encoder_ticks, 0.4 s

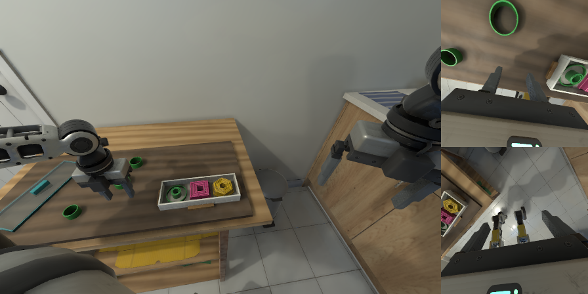R joints 97 40 -82 114 -79 99 -104, 378 -129 1040, 0 0 -100, 0 -100 0, 110. L joints 83 105 -102 130 79 -74 57, 245 410 876, 0 0 -100, 52 -85 0, 52. Torso joints 410. Base. Camera 117 34 1291, 69 30 -66, 40 -92 0
3156,2505,1118,3350,1146,3178,860,110,2988,3248,885,3530,2945,1205,2702,52,410,0,0,2048

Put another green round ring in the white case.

3156,2504,1117,3350,1145,3178,860,110,2974,3422,882,3447,2988,1239,2438,52,410,0,0,2048
